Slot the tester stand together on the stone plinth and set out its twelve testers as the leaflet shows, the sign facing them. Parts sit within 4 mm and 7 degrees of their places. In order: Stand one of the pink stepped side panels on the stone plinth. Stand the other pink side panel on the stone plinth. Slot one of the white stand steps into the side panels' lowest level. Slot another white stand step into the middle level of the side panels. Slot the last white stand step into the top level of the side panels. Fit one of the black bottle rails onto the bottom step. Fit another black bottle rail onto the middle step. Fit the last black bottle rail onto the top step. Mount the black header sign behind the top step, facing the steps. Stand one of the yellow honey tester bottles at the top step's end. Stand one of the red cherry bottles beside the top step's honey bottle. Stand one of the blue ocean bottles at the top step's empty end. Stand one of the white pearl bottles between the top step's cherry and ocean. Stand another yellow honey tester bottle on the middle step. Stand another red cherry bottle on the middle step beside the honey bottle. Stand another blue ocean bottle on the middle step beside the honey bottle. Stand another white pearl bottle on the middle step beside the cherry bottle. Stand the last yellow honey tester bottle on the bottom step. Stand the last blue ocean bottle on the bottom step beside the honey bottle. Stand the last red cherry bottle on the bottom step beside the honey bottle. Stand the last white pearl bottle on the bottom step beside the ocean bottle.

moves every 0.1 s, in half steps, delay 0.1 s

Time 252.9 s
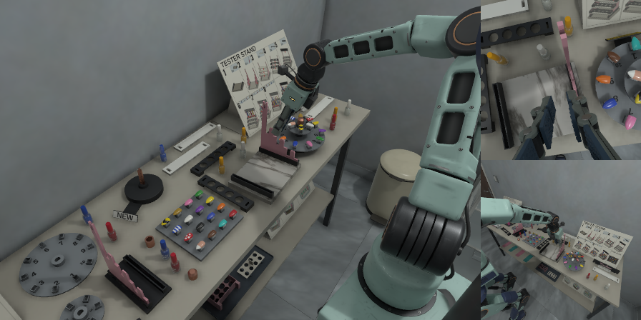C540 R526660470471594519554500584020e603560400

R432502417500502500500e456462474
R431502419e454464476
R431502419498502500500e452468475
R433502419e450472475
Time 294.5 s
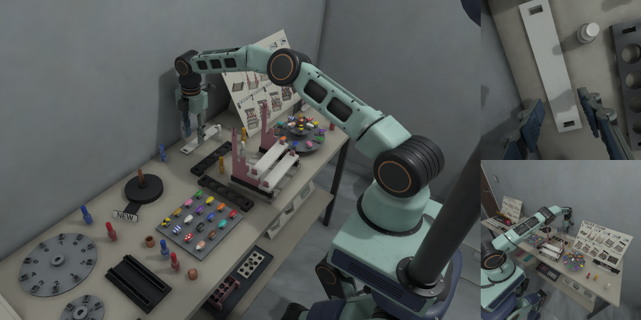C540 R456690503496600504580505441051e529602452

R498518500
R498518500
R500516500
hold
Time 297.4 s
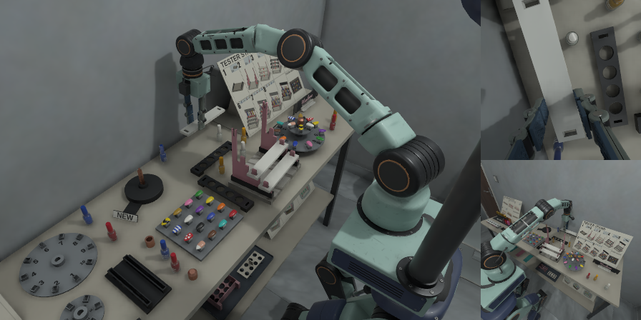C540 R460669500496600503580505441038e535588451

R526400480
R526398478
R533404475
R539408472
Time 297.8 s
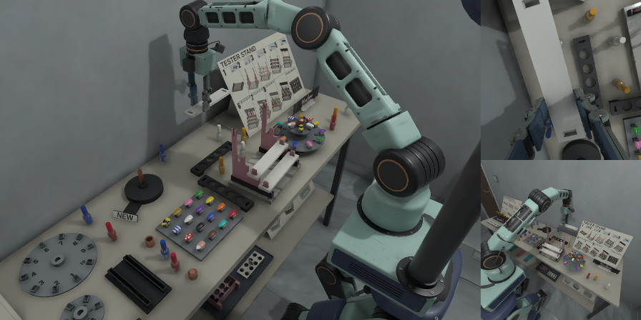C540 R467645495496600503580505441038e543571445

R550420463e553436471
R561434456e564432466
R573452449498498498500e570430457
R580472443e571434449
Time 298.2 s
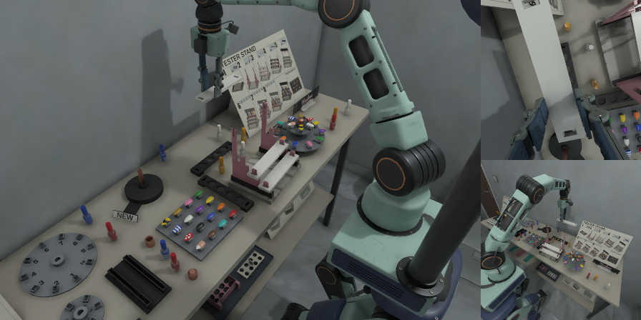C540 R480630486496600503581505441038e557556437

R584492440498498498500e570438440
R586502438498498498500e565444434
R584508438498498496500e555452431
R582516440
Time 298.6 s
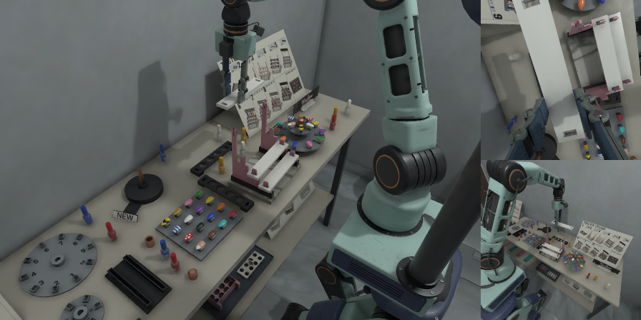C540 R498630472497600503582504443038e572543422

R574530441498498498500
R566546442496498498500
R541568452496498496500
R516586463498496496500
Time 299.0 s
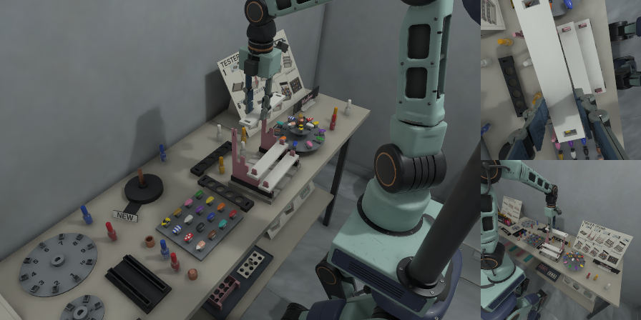C540 R512641460498600502583502444038e577538410

R494586479
R483574488498498498500
R482554494
R488536497
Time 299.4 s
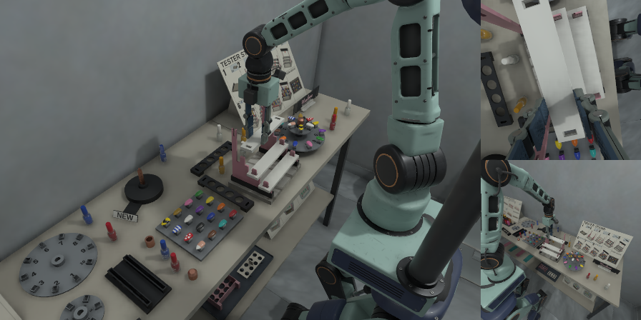C540 R509657457500600500584500445038e573541418

R494514497
R498502500
hold
hold
R493500505
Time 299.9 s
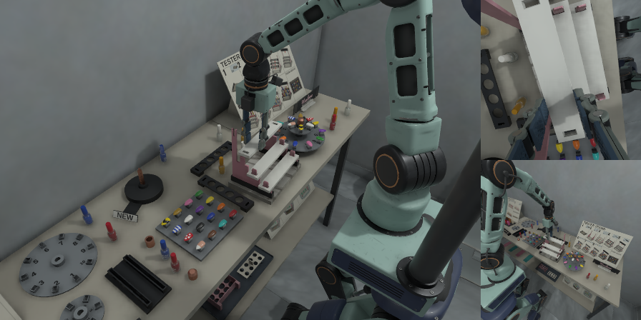C540 R508659457500600501584500445038e572541419

R487504509502500500500e496508516
R489508507
R496512504
R498512500
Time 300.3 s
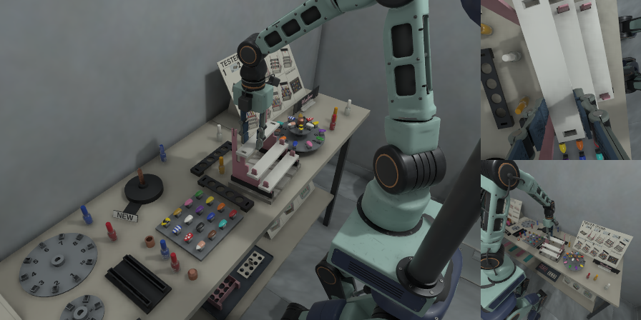C540 R507660458500600501584501445038e571543422

R500514500
R500516500
R498520502
R498526502
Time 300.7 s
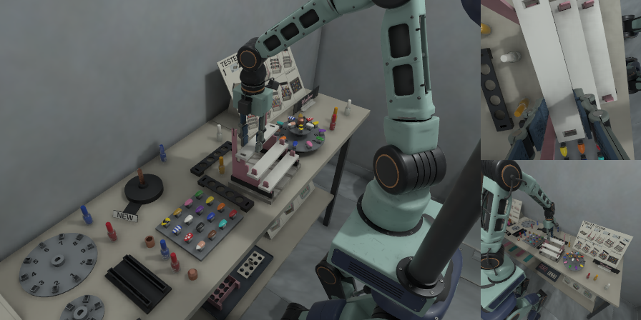C540 R506664458500600501584501445038e570544424

R500528500
R500522500
R500514500
R500508500
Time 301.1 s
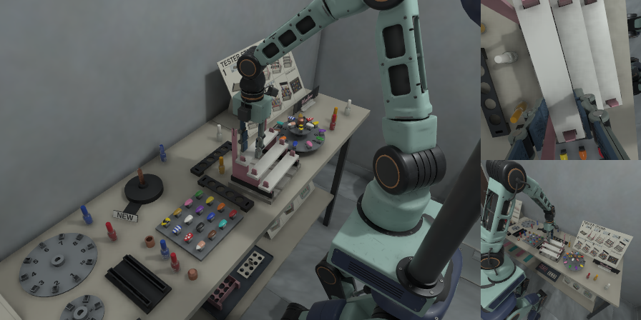C540 R506669458500600501584501445038e568545426

hold
hold
R500504500500500500512
hold
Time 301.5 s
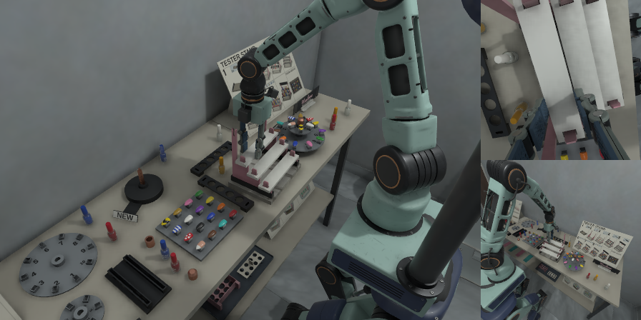C540 R506669458499600502584502445038e568545426

hold
R500504500498500498500
hold
hold
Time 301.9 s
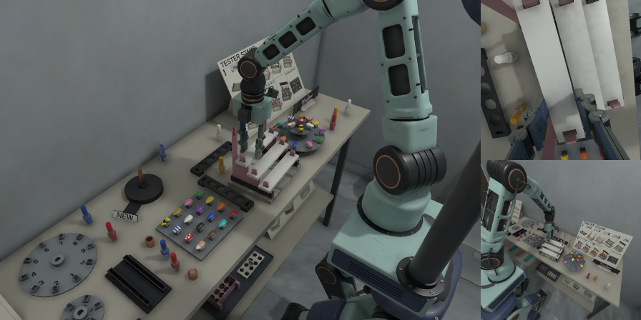C540 R506669458500600501584501445040e568546426

R500502498
hold
R500490498
R500476500
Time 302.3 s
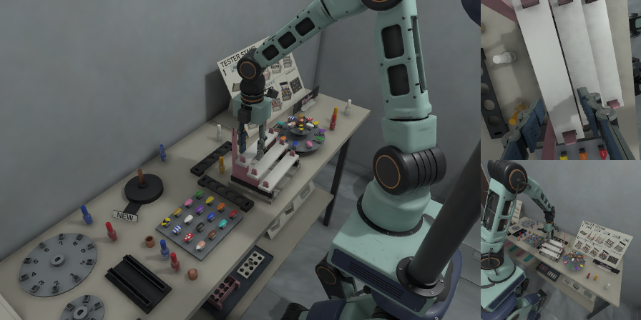C540 R506669458500600501584501445050e568545426

R511464491
R526456478
R541458468500500500474
R546466464
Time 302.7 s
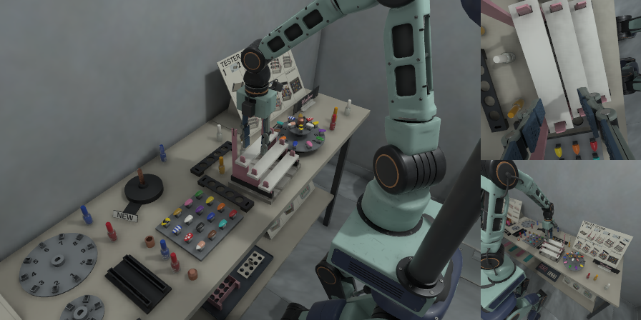C540 R511660454500600502584501445050e574540416

R541476470
R528486479
R515492487
hold
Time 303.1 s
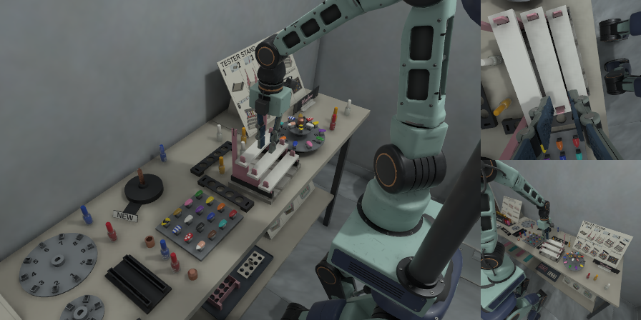C540 R518657449500600502584501445024e578537407

R502500500
hold
hold
B498502500
B492507500
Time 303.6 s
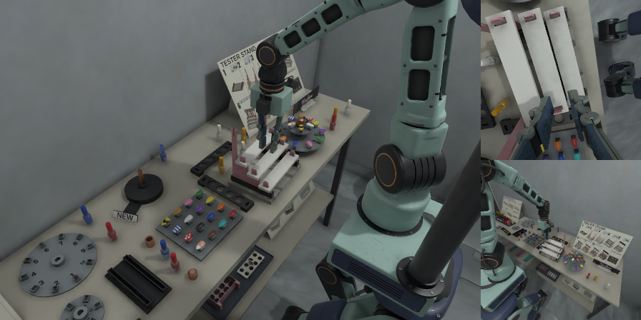C540 R518657449500600501584501445024e578537406

B484514500
B475521501
B469527501
B465531501
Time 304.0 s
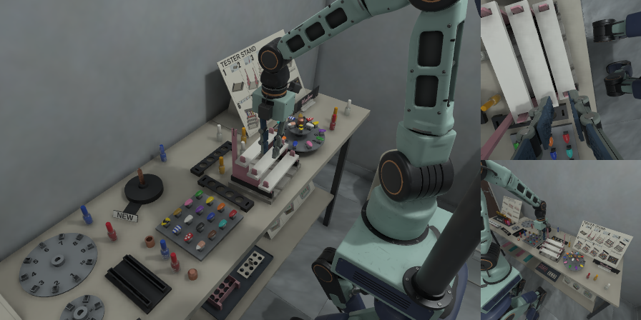C540 R520657439500600501584501446024e580537394

B463533500
B462532501
B466529501
B470526501
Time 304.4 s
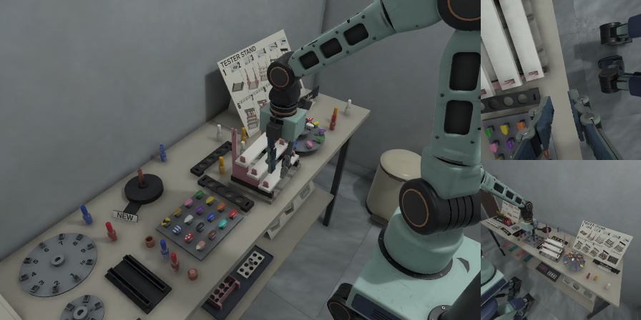C540 R524657417500600501584501446024e584537373

B476521500
B484514500
B492507500
hold
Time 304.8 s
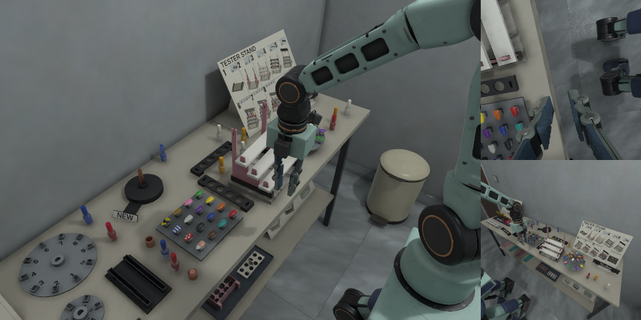C540 R527657405500600502584501446024e586537363

hold
hold
hold
hold
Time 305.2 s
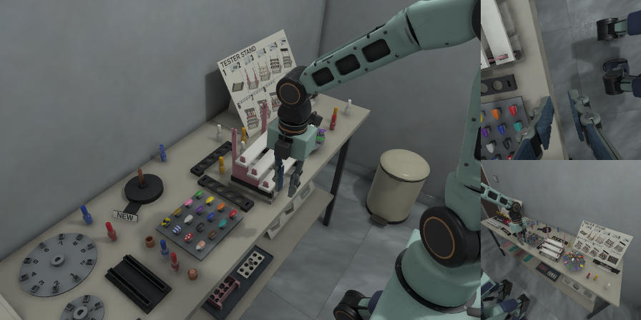C540 R527657405500600501584501446024e586537363

R485510511504500496500
R470520521511502493500
R450534535515504489500
R435544546521504486500
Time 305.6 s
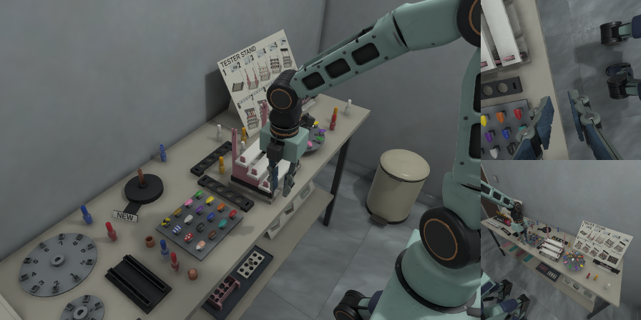C540 R521661410505600508583500445024e581540371

R427550551524504484500
R425550551526504482500
R425550553526502482500
R422550555526502484500e394574534
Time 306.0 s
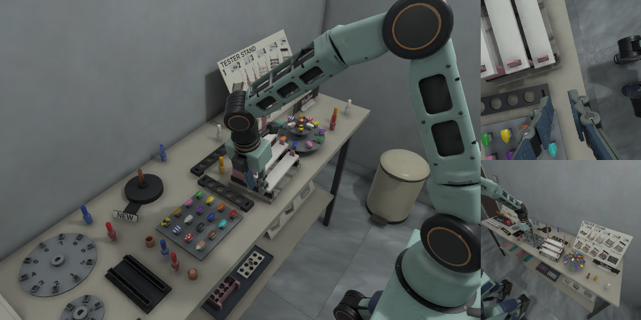C540 R505671420518595524582499442024e559552383

R422550555526504484500e395582524
R425548553526504484500e396590512
R431544546524502484500e407588501
R442538541521502486500e422582495
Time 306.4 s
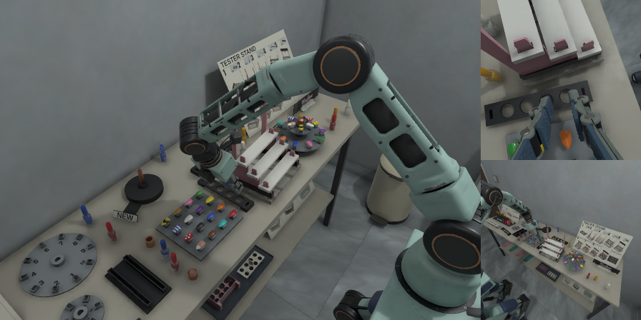C540 R489682431531587539580499440024e538571387

R459528530515502491500e446562495
R474516520511500495500e470540497
R489506511e486518497
hold
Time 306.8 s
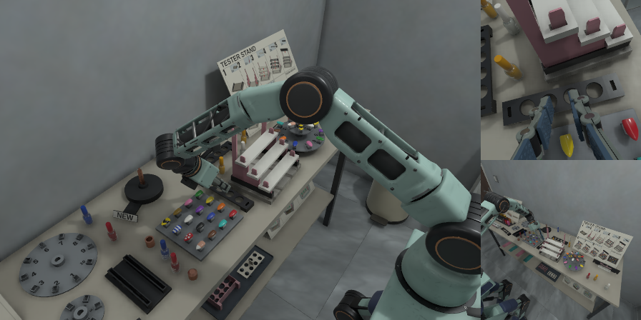C540 R482686436536582545579500439024e529582386

hold
hold
R505512509
R512524517498500502500
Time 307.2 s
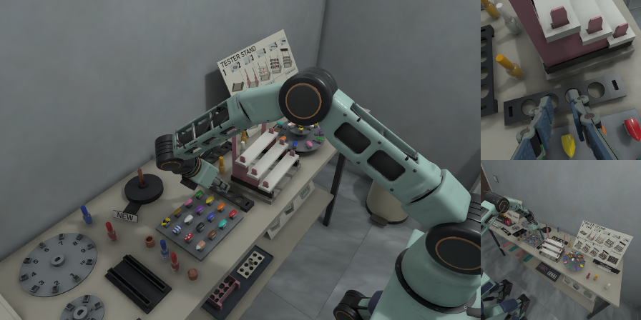C540 R482687437535582546579500439025e529582386

R514528519
R513524515
R507518507
R502514502
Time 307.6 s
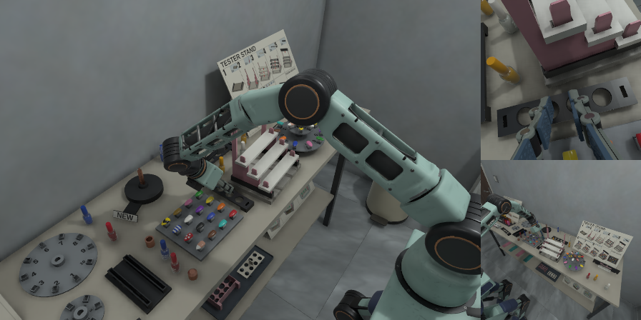C540 R485692440535582545579500439024e529584389

hold
R498504500
R500500500500500500483
hold
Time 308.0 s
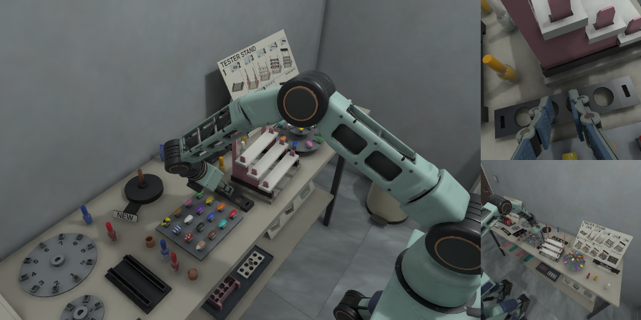C540 R485693440535582545579500439024e529584389

hold
hold
hold
hold
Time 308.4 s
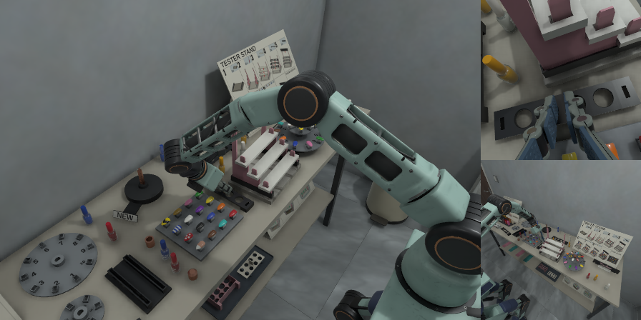C540 R485693440535582545579500439012e529584389

R500500498500500500495
R500490500
R500476500
R500464500
R500460500
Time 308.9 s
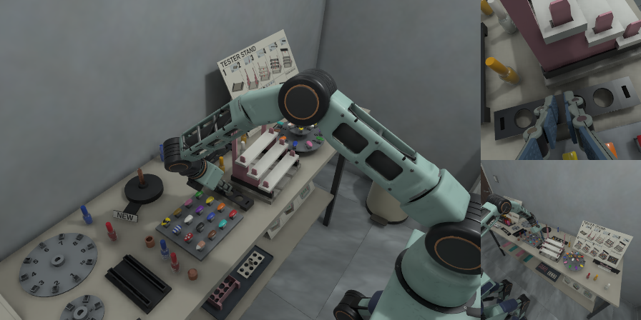C540 R485690440535582545579500439011e530581388

R500466500
R500476500
R500488500
hold
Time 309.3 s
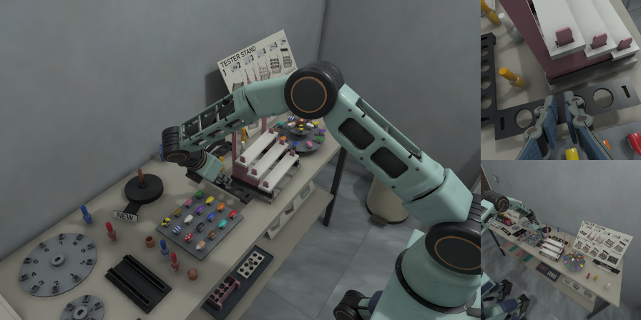C540 R485684440535583545579500439011e532579387

hold
hold
R504486496500492500500
R511468491500484500500e529458495
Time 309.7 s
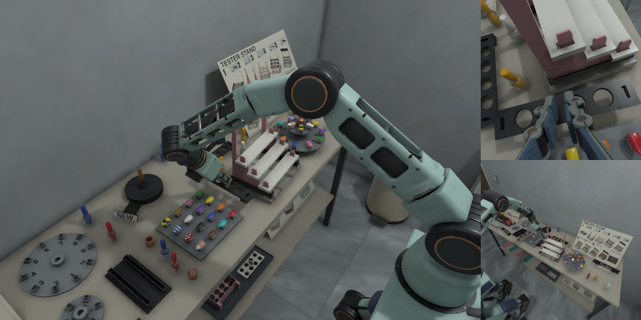C540 R485682440534582546581500441011e533577387

R520446484500476502500e548434486
R526434480500468500500e560420478
R532428481500464498500
R536432485500464498500
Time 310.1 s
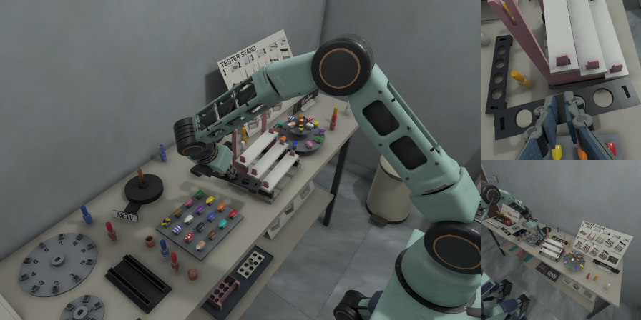C540 R491669436522582553592501461011e545561382

R537444491498464500500
R540452498498464500500
R542462502498462500500
R542472506500462498500
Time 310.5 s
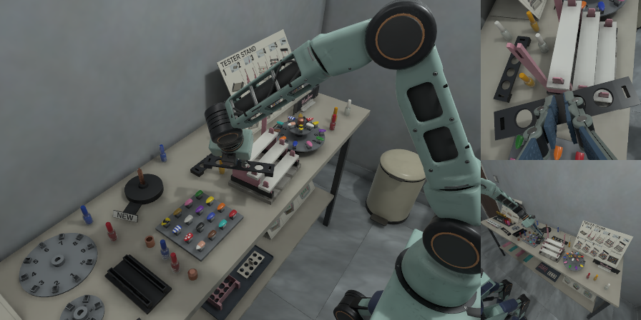C540 R499658435506582556599501489011e562547375

R541480510500464498500
R543482512500464500500
R547486515498464500500
R547490517498464500500
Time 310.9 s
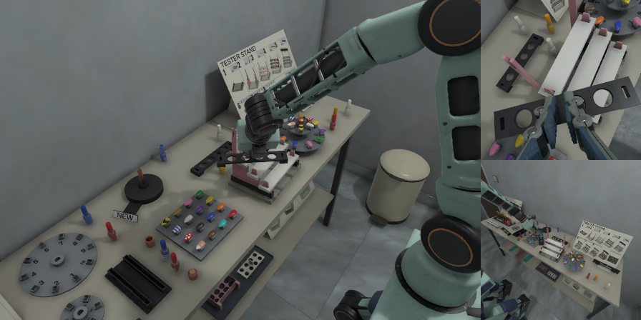C540 R509654437490582556599500517011e575540368

R546496521500464500500
R542502520500464500500
R540510520500462500500
R538514522500462500500
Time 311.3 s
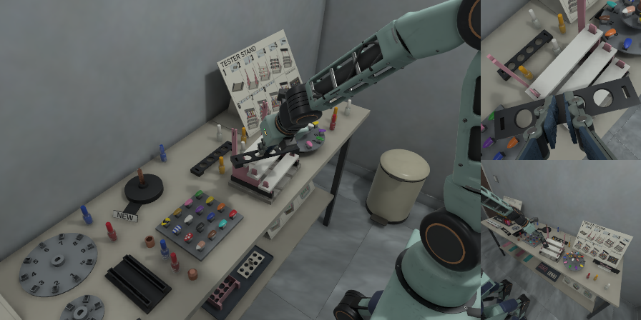C540 R518655442475582551590500544011e584537364

R534520523500466500500
R530526523500470500500
R526534525500470500500
R527542529500464500500
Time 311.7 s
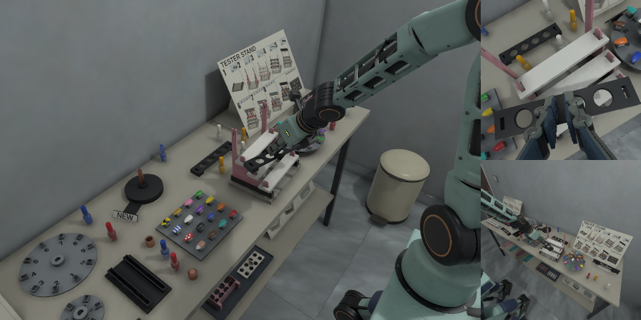C540 R525660447463582544577500564011e591539372

R527546531500464500500
R525546531500466500500
R518538524500472500500
R512526517500482502500
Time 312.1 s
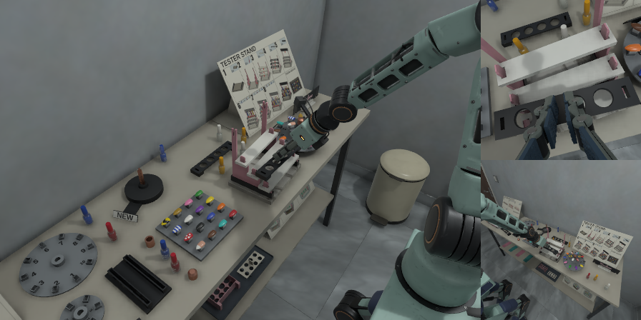C540 R529669452455582534560500580011e606546388

R507514509500490502500
R504506504502496500500
R502502502
hold
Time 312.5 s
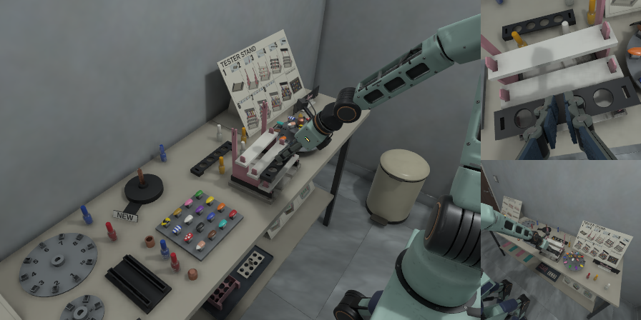C540 R530672454452582531555500584011e615553396

hold
hold
R498508502
R498514502502500498500
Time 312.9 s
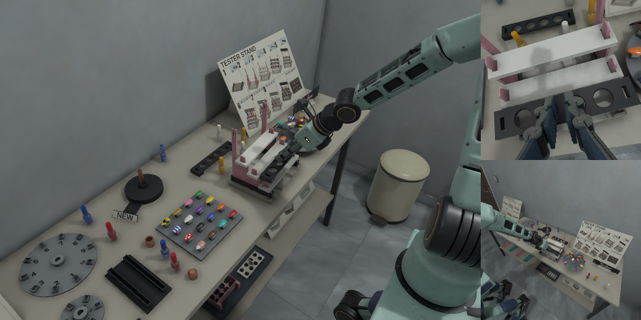C540 R531672454452582532555500584011e614553396

R498516502
R498514500
R500520500
R500524500
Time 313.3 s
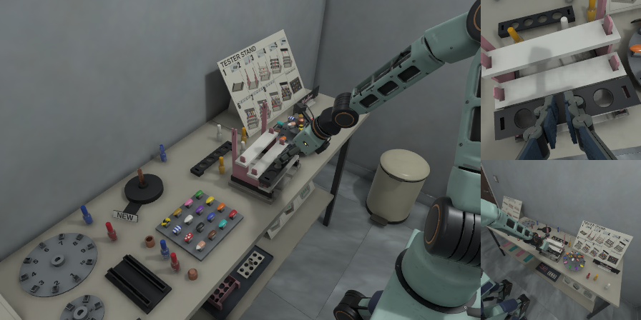C540 R530676455452582532555499584011e609552396

R500522500
R500516500
R502508500
hold
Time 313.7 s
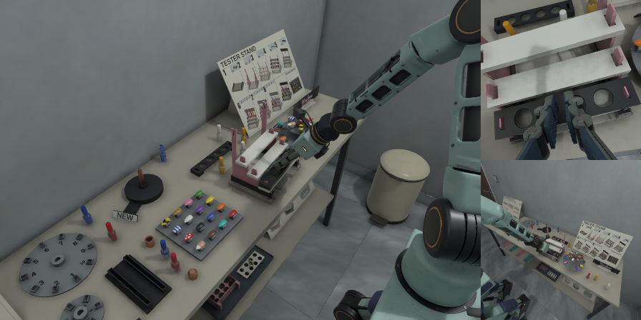C540 R530680455452582532555499584011e602552397

hold
R500502500500500500513
hold
hold
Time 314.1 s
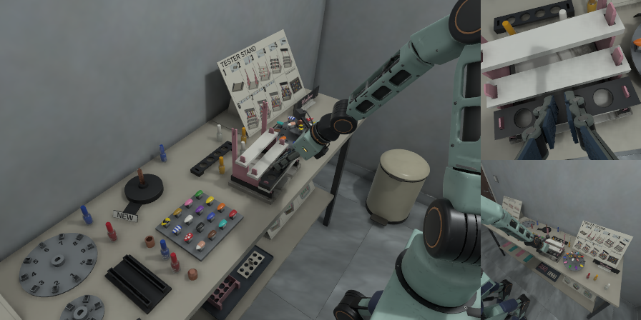C540 R530680455452582532555499584018e602552397

hold
R500496500
R502482496
R501468488
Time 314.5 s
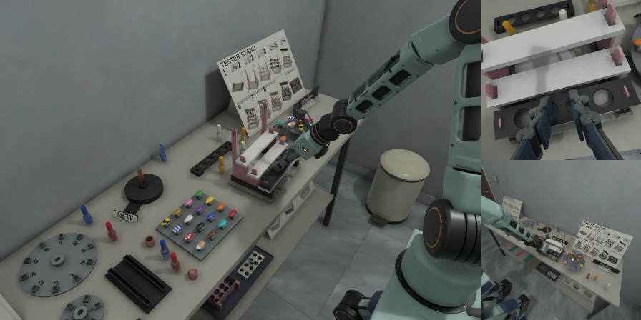C540 R530678454452582532555499584025e604552397

R483464466498504500500
R463472444498508500500
R450484435500508500500
R448494435
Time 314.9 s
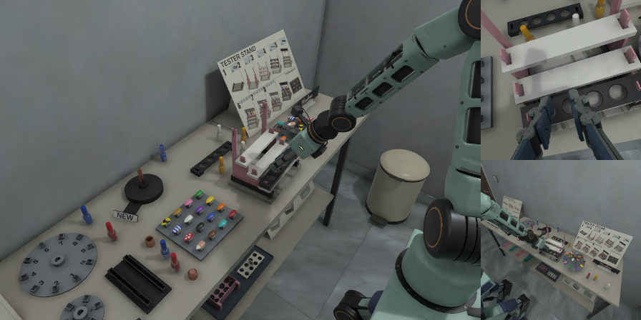C540 R524673444454582534558500581025e594544385

R450500437500504500500
R452502437
R448500435500502500500
R448500437500504500500
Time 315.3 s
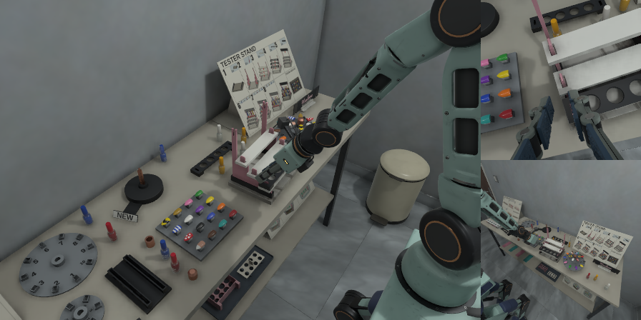C540 R513672431454582535561500580025e578541373

R446502433
R444502430500502498500
R444500430500502500500
R444502430500504500500
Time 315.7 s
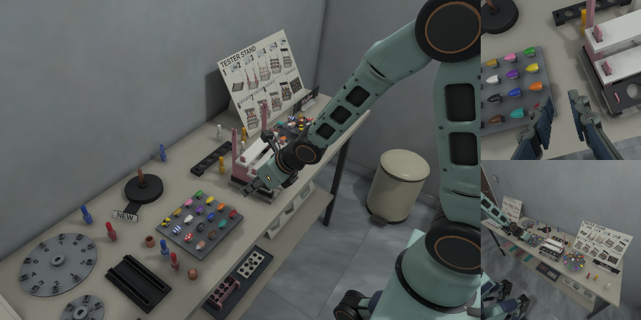C540 R503673418455582536562499578025e570541364

R446502433
R442500430500502500500
R443500428500504500500
R441502424
